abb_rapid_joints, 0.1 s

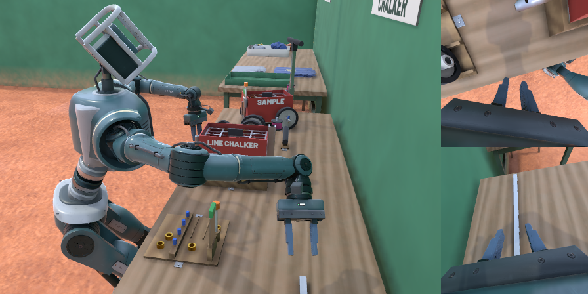R joints 116 71 -128 82 -118 99 120, 403 -632 886, -24 -64 -73, -93 36 -1, 45. L joints 89 71 -93 110 -90 80 -21, 422 325 825, 5 -9 -100, -87 -50 0, 24. Torso joints 284. Base. Camera -33 -1255 1459, 31 87 -38, 94 -34 0
T_ROB_R: MoveAbsJ [115.5,71.1,-128.0,82.5,-117.9,99.3,120.1], vmax, fine, tool0;
T_ROB_R: g_MoveTo 45.1;
T_ROB_L: MoveAbsJ [88.6,71.4,-93.3,110.5,-90.0,80.5,-21.3], vmax, fine, tool0;
T_ROB_L: g_MoveTo 23.9;
Set_torso [284.4];
Set_base [0.0,0.0,0.0];

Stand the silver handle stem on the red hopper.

T_ROB_R: MoveAbsJ [107.7,71.8,-125.4,73.2,-118.3,95.3,120.7], vmax, fine, tool0;
Set_base [0.1,0.1,0.0];
